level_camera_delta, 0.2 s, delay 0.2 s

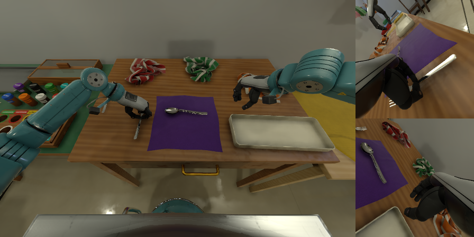R 235 363 328, 0 100 0, -34 0 94, 28, tips 15 25 124, 21 68 125, 4 68 125. L -149 453 319, 0 100 0, -100 0 -6, 0, tips 17 -36 106, 20 -51 107, 7 -44 64. Base. Head 0 55. Camera 1290, 0 82 57, 100 0 0

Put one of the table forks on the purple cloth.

R500500500500500500499t500500500i500499500m500500500 L500480500500500500500t501497499i500502499m500500503
